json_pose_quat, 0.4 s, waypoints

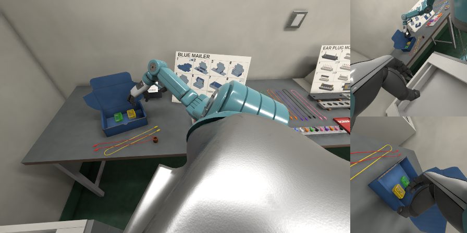R 487 -531 904, 20 -19 -96, 70 72 0, 52, tips 15 13 124, 21 80 125, 4 81 125. L 467 229 1097, -2 0 -100, -24 97 0, 52, tips 15 -13 125, 21 -80 125, 4 -80 125. Base. Head -67 47. Camera 88 -74 1397, 27 -63 -73, -92 -39 0
{"right": {"position": [0.487, -0.531, 0.904], "rotation": [0.129, 0.373, 0.917, -0.053], "gripper": 0.052, "thumb": [0.015, 0.013, 0.124], "index": [0.021, 0.080, 0.125], "middle": [0.004, 0.081, 0.125]}, "left": {"position": [0.467, 0.229, 1.097], "rotation": [0.009, 0.118, -0.993, -0.001], "gripper": 0.052, "thumb": [0.015, -0.013, 0.125], "index": [0.021, -0.080, 0.125], "middle": [0.004, -0.080, 0.125]}, "base": [0.000, 0.000, 0.000], "head": [-1.168, 0.812]}

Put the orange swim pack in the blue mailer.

{"right": {"position": [0.355, -0.558, 0.906], "rotation": [0.108, 0.561, 0.819, -0.055]}, "left": {"rotation": [0.009, 0.118, -0.993, -0.002], "thumb": [0.015, -0.014, 0.125]}}
